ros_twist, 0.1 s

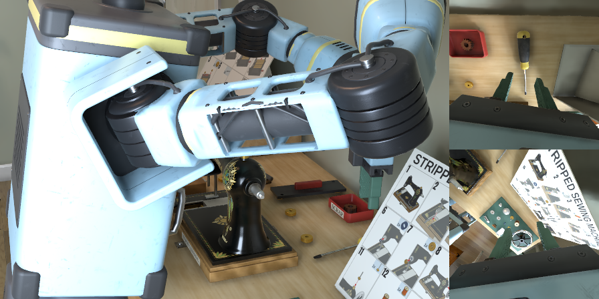R 386 -259 351, -1 0 -100, 90 -43 0, 50. L 513 -25 119, 0 1 -100, -20 -98 -1, 44. Base. Camera -165 -1113 696, 30 89 -35, 95 -32 0

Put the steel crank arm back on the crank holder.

right_twist: {linear: {x: 0.000, y: 0.000, z: 0.000}, angular: {x: 0.00, y: 0.00, z: 0.00}}
right_gripper: {position: 0.050}
left_twist: {linear: {x: -0.037, y: 0.017, z: 0.239}, angular: {x: -0.09, y: -0.02, z: -0.84}}
left_gripper: {position: 0.044}
cmd_vel: {linear: {x: 0.000, y: 0.000}, angular: {z: 0.00}}
